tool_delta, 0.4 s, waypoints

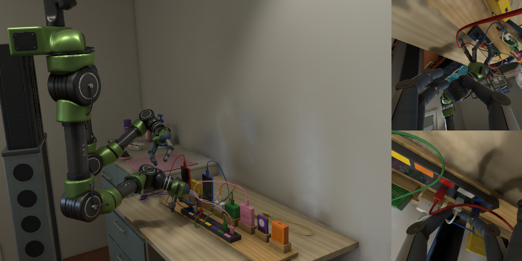R -40 680 1602, 54 76 35, -81 36 46, 57, tips 0 -17 146, 12 103 128, -12 11 146. L -175 520 1729, -1 72 -69, 91 -29 -31, 31, tips 0 21 146, 12 -33 147, -12 -21 147. Base. Camera 748, -1 23 97, 100 5 0

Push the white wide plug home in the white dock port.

R500500500500500500476t500520496i500500500m500480490 L500500500500500500499t500500500i500500500m500500500
